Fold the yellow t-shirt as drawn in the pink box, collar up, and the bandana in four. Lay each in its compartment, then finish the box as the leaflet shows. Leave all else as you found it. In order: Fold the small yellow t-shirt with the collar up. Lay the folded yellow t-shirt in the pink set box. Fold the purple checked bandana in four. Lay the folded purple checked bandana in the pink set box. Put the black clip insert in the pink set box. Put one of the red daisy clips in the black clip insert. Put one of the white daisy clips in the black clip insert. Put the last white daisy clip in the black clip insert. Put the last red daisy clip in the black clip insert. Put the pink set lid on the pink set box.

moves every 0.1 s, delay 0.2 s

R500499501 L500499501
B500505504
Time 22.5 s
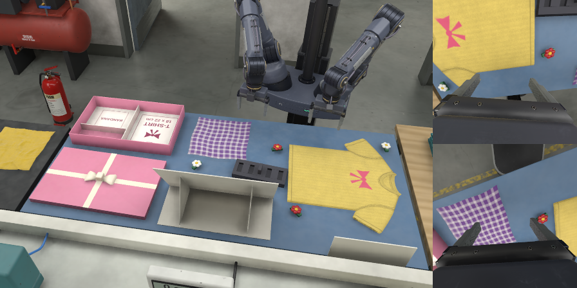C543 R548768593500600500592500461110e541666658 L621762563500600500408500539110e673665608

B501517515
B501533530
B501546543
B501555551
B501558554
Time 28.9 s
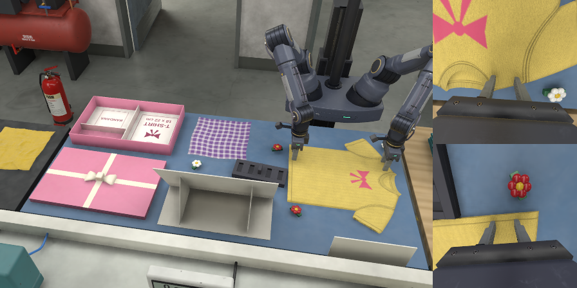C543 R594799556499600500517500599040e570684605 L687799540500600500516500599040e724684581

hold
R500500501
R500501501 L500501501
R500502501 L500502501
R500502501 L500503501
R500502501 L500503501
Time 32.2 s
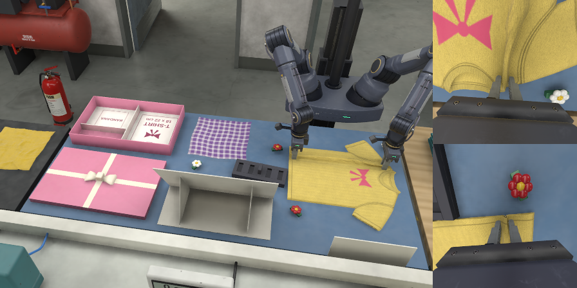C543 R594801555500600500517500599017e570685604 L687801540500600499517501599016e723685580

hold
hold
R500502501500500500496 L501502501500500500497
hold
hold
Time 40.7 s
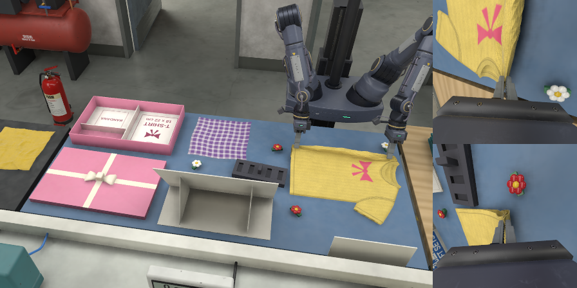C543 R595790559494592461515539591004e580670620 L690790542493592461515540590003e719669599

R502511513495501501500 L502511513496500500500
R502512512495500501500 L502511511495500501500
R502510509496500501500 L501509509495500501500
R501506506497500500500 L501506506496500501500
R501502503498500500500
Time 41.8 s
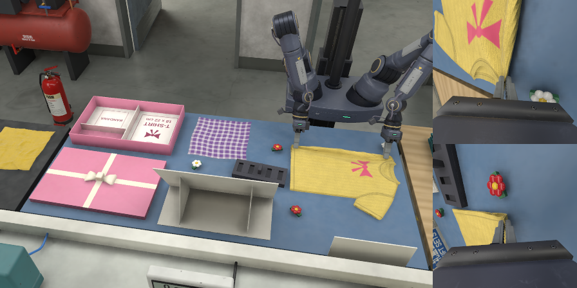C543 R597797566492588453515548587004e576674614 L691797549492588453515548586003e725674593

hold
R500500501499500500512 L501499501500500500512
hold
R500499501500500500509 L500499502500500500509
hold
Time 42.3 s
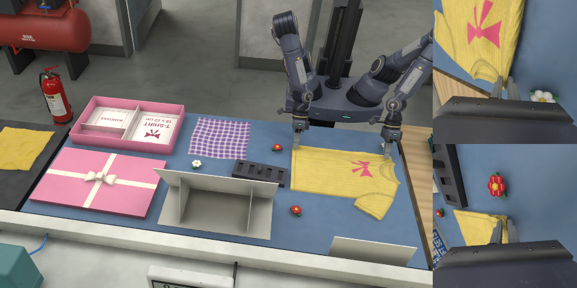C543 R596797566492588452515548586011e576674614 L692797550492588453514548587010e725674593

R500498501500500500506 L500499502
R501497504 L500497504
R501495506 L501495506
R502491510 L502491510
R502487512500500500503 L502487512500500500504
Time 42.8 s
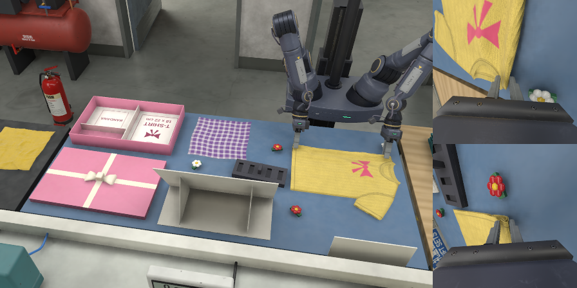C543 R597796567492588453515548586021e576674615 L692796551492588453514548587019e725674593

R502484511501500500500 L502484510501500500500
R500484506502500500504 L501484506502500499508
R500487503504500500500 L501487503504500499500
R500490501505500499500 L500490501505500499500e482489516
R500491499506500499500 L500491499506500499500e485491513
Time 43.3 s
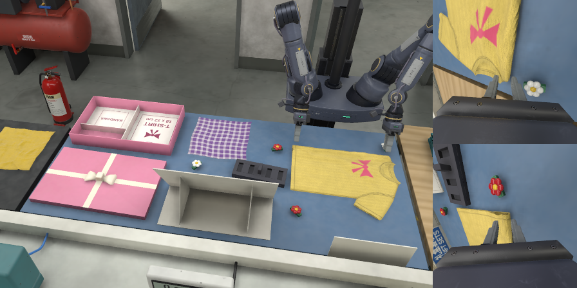C543 R597790571492589454515547587028e579668624 L692790555493589454515546588027e724668603

R499491499506500499503 L499491499505500499500e494495510
R500491499506500499500e500497507 L500491499506499499500e505499506
R501493500506500498500e498499505 L500492500506500499503e508500504
R501496501504500499500
L499499502502501500500
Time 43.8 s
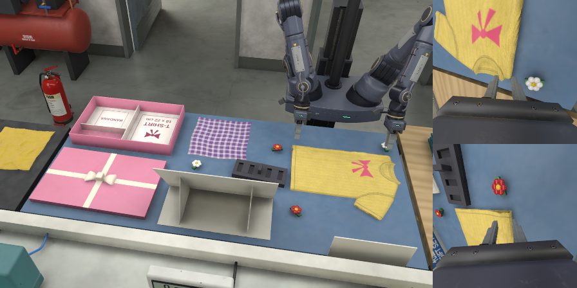C543 R597785570494593463516537592031e582665629 L692785554495593463515537592027e720665609

hold
hold
hold
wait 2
R499500492502500500500 L499500492502500500500
R498500483504500499503 L497500482504500499503
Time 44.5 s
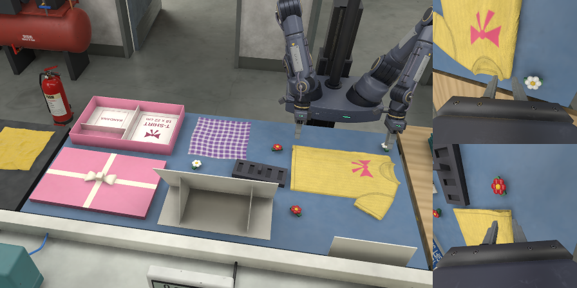C543 R597785570494594466516535592031e581665630 L692785554494594466516534593030e722665609

R497500471507500499500 L495500471507499498500
R497500465509500499506 L493500466508500498505
R497501462509500498500 L492500463509500499500
R497501463509500498500 L493501464509500499507
R496502465508499498500 L493502465508500499500
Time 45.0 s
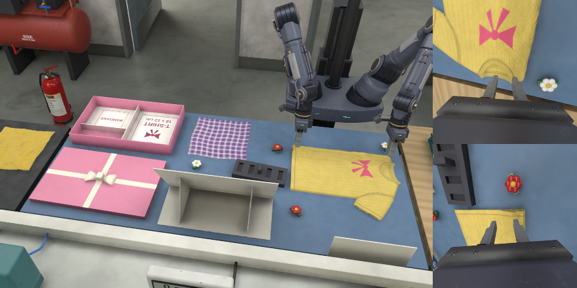C543 R596785557495597477516524596037e578670622 L690785541497597476516524596035e722669600

R496502467507499498503 L494503467508500499500
R496503470507500499500 L494503470507500499500
R497504472506500499500 L495504473506500499500
R498505475505500499500 L496505475505500499500
R497506477505500499500 L497506477504500499503
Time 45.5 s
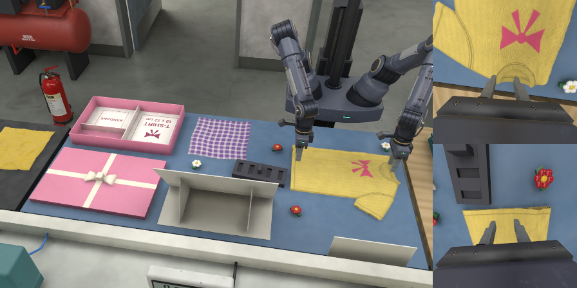C543 R594787540499600491516509598040e575680607 L686787524498600491516509598037e720679585

R497506480504500500500 L497506480503500499500
R497508483503500500500 L497508483503500499500
R497514486502500500500 L497514486
R498521489 L497521489502500500500
R499522493501500500500 L498522492
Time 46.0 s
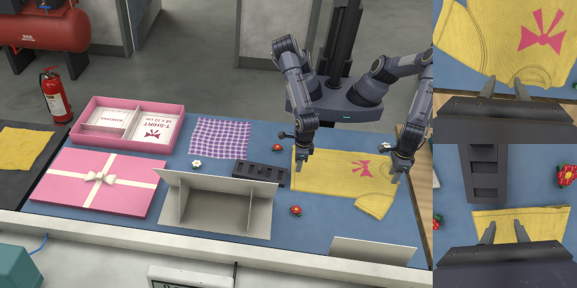C543 R592791529500600499516501599040e576690596 L685791513500600498516502599040e716689574

R499517496 L499517496
R499510498 L501509499
L501503500
hold
L500499501
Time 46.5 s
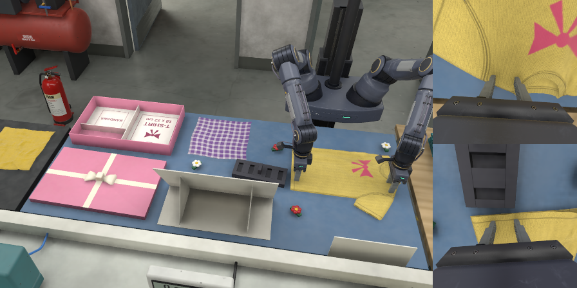C543 R592799526500600500516500599040e576698590 L684799510500600500517500599040e714696569

hold
R500500501 L500500501
R500502501 L500502501
R500503501 L500503501
R500503501 L500503501
R500502501 L500503501
R500503501500500500493 L500503501500500500490
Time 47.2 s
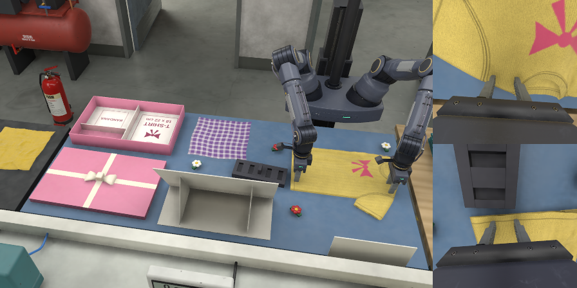C543 R592800526500600500516500599040e576698590 L684800510500600500517500599040e714697568

L500503501500500500490
L500504501500500500490
R500503501500500500504 L500503501
hold
L500503501500500500504
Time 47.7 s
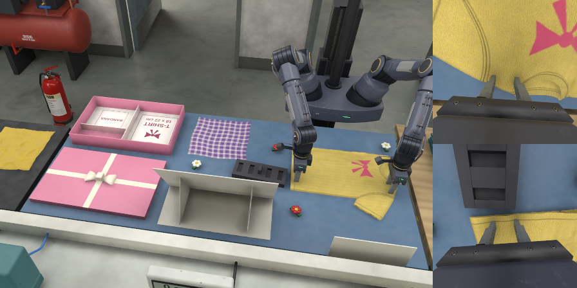C543 R592801526500600500516500599034e576698589 L684801510500600500517500599033e714698568

R500502501
L501502501
R500502501500500500495 L501502501500500500492
hold
hold
hold
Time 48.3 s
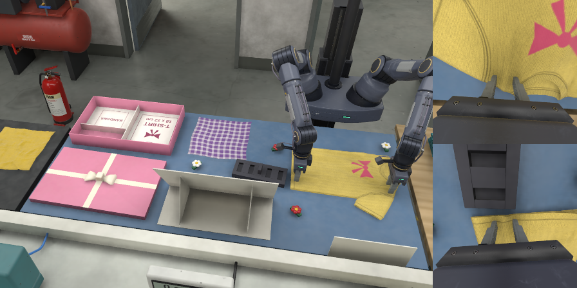C543 R592801526500600500516500599033e576699589 L684801510500600500517500599035e714698568

L500503502500500500503
hold
R500502502500500500494 L500502501500500500497
hold
L500503501500500500496
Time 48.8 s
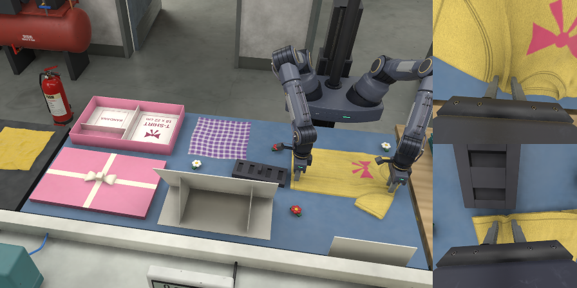C543 R592801526500600500516500599024e576698589 L684801510500600500516500599027e714698568

hold
L500502502
hold
R500502501500500500496 L500503502500500500494
hold
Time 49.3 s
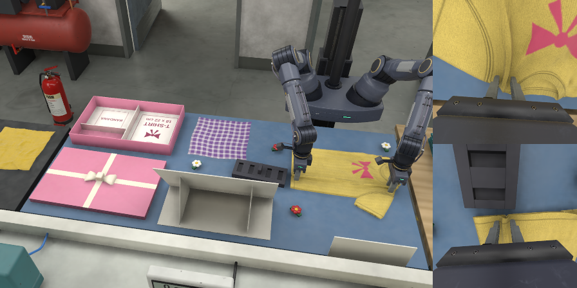C543 R592801526500600500516500599023e576698589 L684801510500600500516500599024e714698568

hold
R500503501 L500502501
R500503501500500500494 L500502501500500500495
R500502501 L500503501
R500502502500500500496 L500503501500500499495
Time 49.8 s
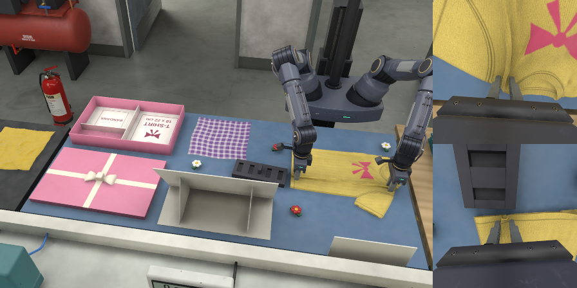C543 R592801526500600500516500599014e576698589 L684801510500600500516500599014e714698568

hold
R500502501500500500496 L501503501500500500497
hold
hold
R500503501
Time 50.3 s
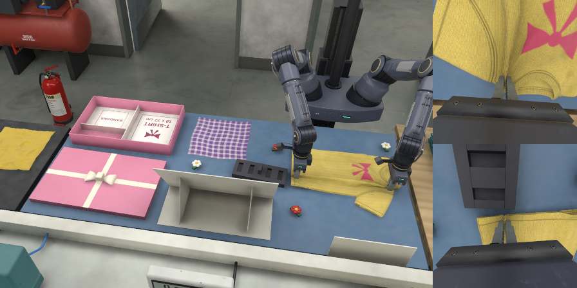C543 R592801526500600500516500599004e576698589 L684801510500600500516500599004e714698568

L500502502
R500502501
hold
L501503501
hold
hold
hold
L501502501
hold
hold
L500503501
hold
hold
L501502501
hold
hold
L500503501
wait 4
L501502502
R500503501
L501503501
R500502501 L500503501
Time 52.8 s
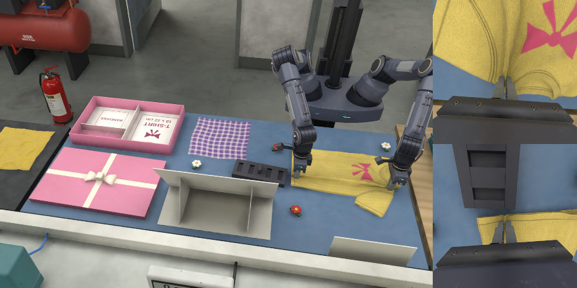C543 R592801526500600500516500599004e576698589 L684801510500600500516500599004e714698568

hold
hold
hold
hold
hold
L500502501
hold
hold
L500503501
hold
hold
hold
hold
hold
R500503501 L500502501
hold
R500502501
L500503501
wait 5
L500502501
hold
R500503501
hold
hold
R500499502 L501499503
R500495504 L501495504
R501489506 L502489506
R501483508500500500500 L502483508
R501481509 L503480510
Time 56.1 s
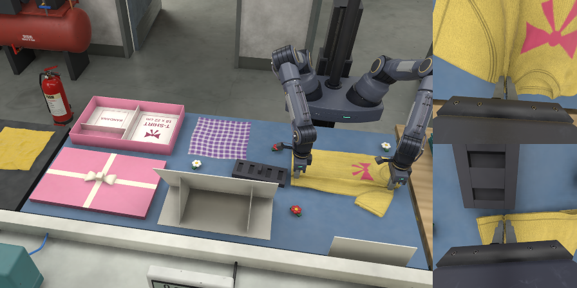C543 R592800526500600500516500599004e576698590 L684800510500600500516500599004e714697568

R501480510 L502480510
R501480511 L502480511
R502481512501501500500 L502481511
R502482512 L502481511
R502481512 L502481512501500500500
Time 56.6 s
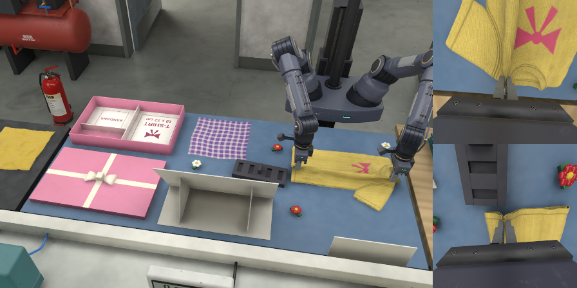C543 R592791530500600500516500599004e575691595 L685791515500600500516500599004e716690574

R502481513 L503481513
R502482513 L503482514
R502482514 L503482514
R502483515 L502483515
R502484515 L503484515
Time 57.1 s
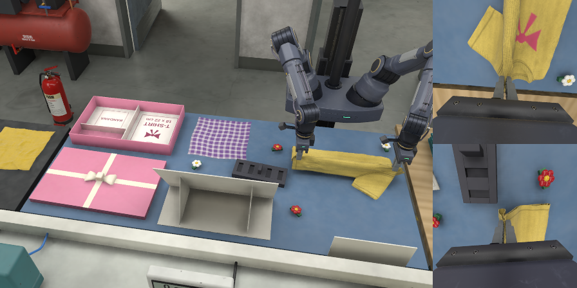C543 R593782536500600500517500598004e575684602 L687782520500600500516500599004e719683580

R502485515 L503485515
R502485515 L503485515
R503485516 L503485516
R503486517 L503486517
R503486518 L503486517
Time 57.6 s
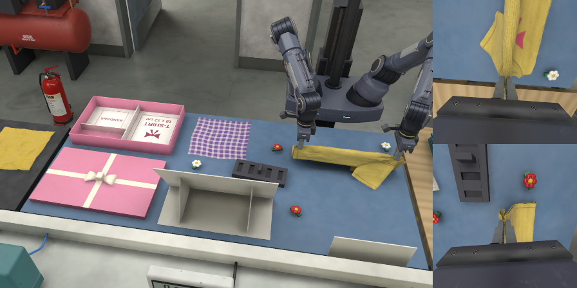C543 R594774543500600500517500598004e575678610 L688774528500600500516500599004e721677588

R503486518 L503486518
R503486518 L503487518
R503488518 L503488518
R503489517 L502489517
R502491514 L502491515
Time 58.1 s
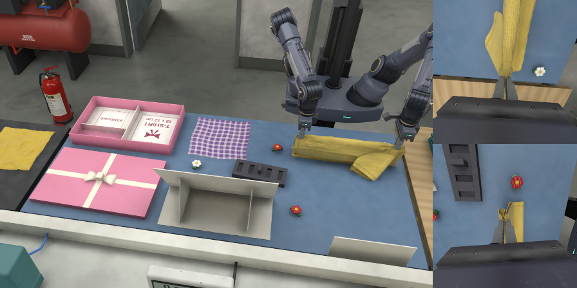C543 R596767552500600500517500598004e575672619 L689767536500600500516500599004e724672596

R501494511 L502494511
R501497506 L502497506
hold
R500499501
L500499501
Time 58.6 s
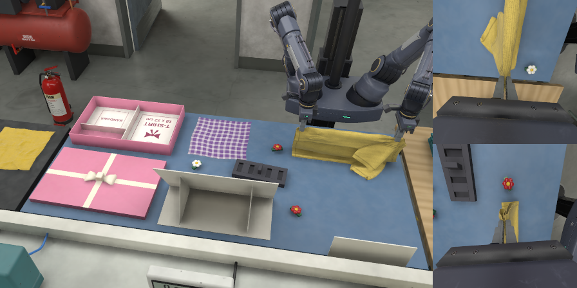C543 R597763558500600501517499598004e575670625 L690763542500600500516500599004e726669602

hold
hold
hold
hold
hold
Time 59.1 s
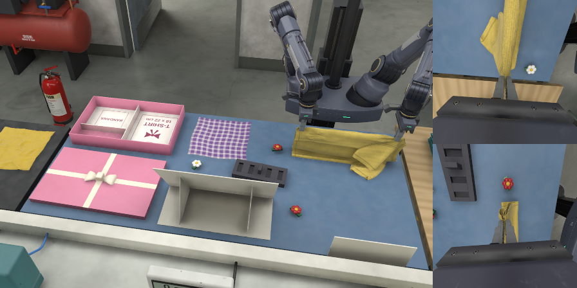C543 R597763558500600501517499598004e575670625 L690763542500600500516500599004e726669602

hold
hold
R499500497501499500500 L500500497501501499500
R499501493502499500500 L499501493502501499500
R498503489503500499500 L498503488503500499500
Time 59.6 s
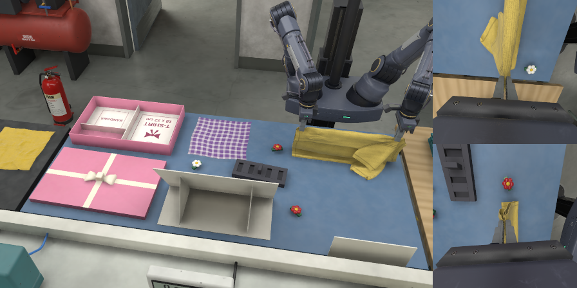C543 R597763558500600501517499599004e575670625 L690763542500600501516499599004e726669602

R497504486504500499500 L497503486504500499500
R496505484505500499500 L497504484505500499500
R497506483506500499500 L497505484505500499500
R497506485505500499500 L498507484505500499500
R497507485505500500500 L497507485505500499500
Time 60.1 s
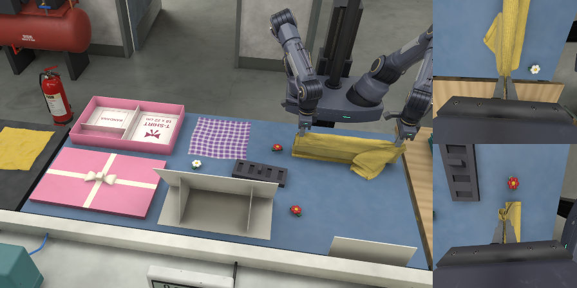C543 R595765551502600508516492598004e575674616 L689765535502600508517492598004e723673594

R497508486505500500500 L497508486505500499500
R498509486505500499500 L497509486505500499500
R498510488505500499500 L498510487505500499500
R497511488505500499500 L498511488505500499500
R498513488504500499500 L498512488505500499500
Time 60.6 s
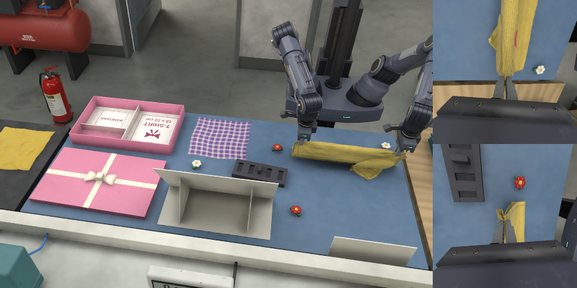C543 R594769543503598517516483597004e576681605 L688770527504598517517482597004e719680583

R498513488504500499500 L498514488505500499500
R498515489505500500500 L498515489504500499500
R498515489505500500500 L499515489504500499500
R498515490505500499500 L499515490505500499500
R498515491505500499500 L499516491505500500500
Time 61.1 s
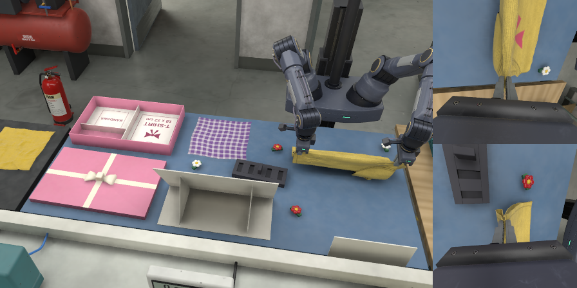C543 R593777536504596526516474595004e577691595 L686777521505597526516474595004e714690573

R498516491505500499500 L498516491505500499500
R499515492505500499500 L499514492505500499500
R498516493505500499500 L498515492505500499500
R499516493505500499500 L499516493505500499500
R499516493505500499500 L499517493505500499500
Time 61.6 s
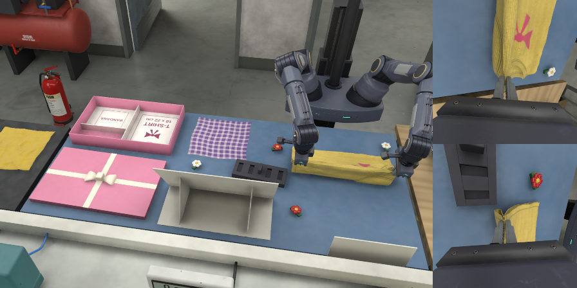C543 R592785531506593535515464592004e579703586 L686785515506594535516465592004e709702565

R499516493505500499500 L499517493505500499500
R499516494505500500500 L499516494505500499500
R499515495505500500500 L499515496505500499500
R499512497504500500500 L500512497504500499500
R499509498503500499500 L500509498503500499500
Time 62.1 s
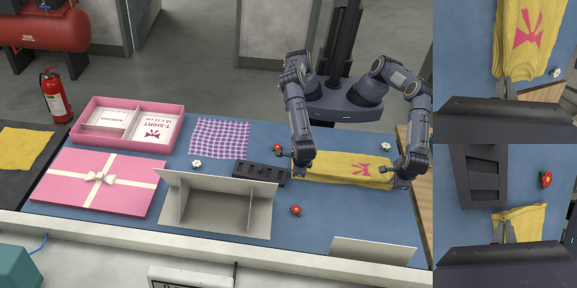C543 R592793527507590543515456589004e583717578 L685793511508590543515456588004e704717559

R500505500 L500504499
hold
hold
R500499501 L500499502
hold
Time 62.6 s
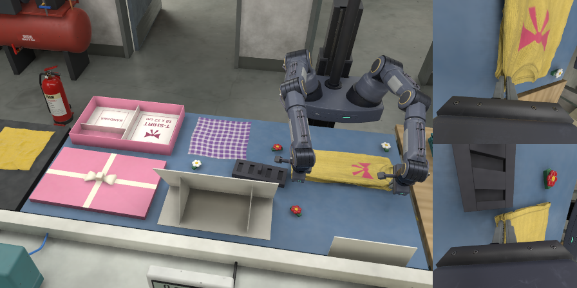C543 R591797526508588547514452587004e586725575 L685797510509588547515452587004e700726556

hold
R500496504 L501496503
R501492507499500501500 L501492506498500501500
R501487510497500501500 L502487510497500501500
R502483512496499501500 L502484513496500501500
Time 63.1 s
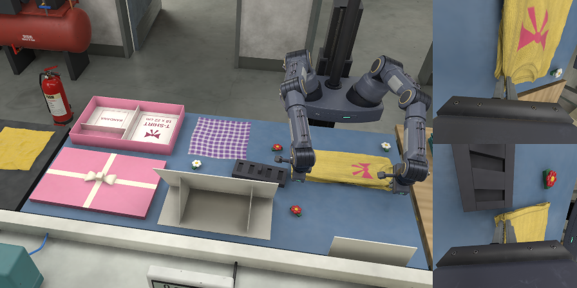C543 R591796527508588547515453587004e586725575 L685796510509588547515453587004e700725557

R502482514495500501500 L502483514496500501500
R503482515495500501500 L502482515495500501500
R503482516495500501500 L503481515495500501500
R503482515496500501500 L503482516495500501500
R503482515496500501500 L503483516496500501500
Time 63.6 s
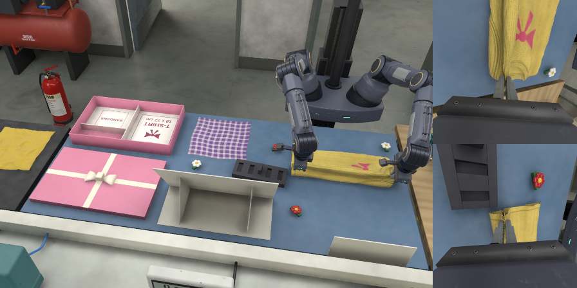C543 R592788533506592540515460590004e581709582 L686788517507592540516460590004e707708562

R502483516496500500500 L502483516496500501500
R502483517495500500500 L502483516495500501500
R502484517495500501500 L503484516495500501500
R503484517495500501500 L504485517495500501500
R503485517496500501500 L504485517496500501500
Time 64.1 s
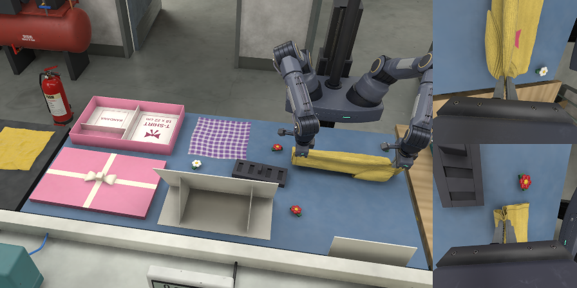C543 R594780540505595532516467593004e577695592 L687780524505595532516468593004e713694570

R503485517496500501500 L503485517496500501500
R503486517496500501500 L502485517496500501500
R503486518495500501500 L503486518495500501500
R503486519495500501500 L503486519495500500500
R503486519495500501500 L503486519495500500500
